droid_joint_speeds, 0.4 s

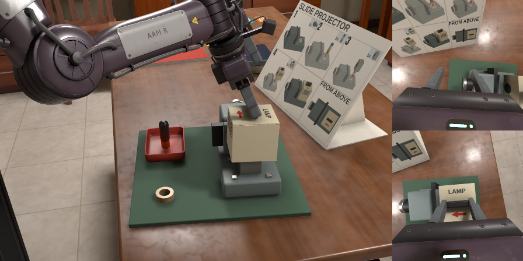R joints 27 7 -49 79 -35 -77 -98, 522 16 209, 37 -4 -93, 0 -100 4, 49. L joints 12 28 -14 92 -48 -60 -113, 562 244 236, 45 0 -89, 0 -100 0, 63. Torso joints 945. Base. Camera 383 -789 639, 2 86 -51, 100 -5 -4

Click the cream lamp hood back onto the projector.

[0.07, 0.03, -0.21, -0.19, 0.15, 0.21, 0.03, 0.64, 0.00, 0.00, 0.01, 0.00, -0.01, 0.00, 0.00, 0.43, -0.002, 0.000, 0.000, 0.000]
